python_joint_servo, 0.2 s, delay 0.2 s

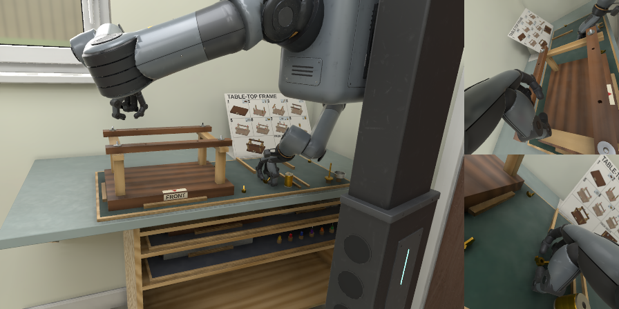R joints 49 40 -117 116 -3 -89 137, 347 -76 10, 7 -2 -100, 96 -26 7, 13, tips 17 26 107, 26 67 109, 6 44 75, -13 40 66. L joints 14 67 -8 104 97 -77 -49, 518 341 238, -1 1 -100, -36 93 1, 14, tips 17 -25 108, 26 -67 109, 6 -44 75, -13 -40 67. Torso joints 769. Base. Camera -419 670 432, 76 -58 -29, -60 -80 4
right.servo_j([0.856, 0.700, -2.042, 2.033, -0.051, -1.545, 2.391])
right.gripper.move(0.013)
right.move_thumb(0.017, 0.026, 0.107)
right.move_index(0.026, 0.067, 0.109)
right.move_middle(0.006, 0.044, 0.075)
right.move_ring(-0.013, 0.040, 0.066)
left.servo_j([0.239, 1.166, -0.136, 1.815, 1.691, -1.340, -0.853])
left.gripper.move(0.014)
left.move_thumb(0.017, -0.025, 0.108)
left.move_index(0.026, -0.067, 0.109)
left.move_middle(0.006, -0.044, 0.075)
left.move_ring(-0.013, -0.040, 0.067)
torso.move(0.769)
base.move(0.000, 0.000, 0.000)

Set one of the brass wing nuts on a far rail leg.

right.servo_j([0.849, 0.696, -2.040, 2.029, -0.051, -1.551, 2.395])
right.gripper.move(0.014)
right.move_thumb(0.018, 0.025, 0.107)
right.move_middle(0.006, 0.044, 0.074)
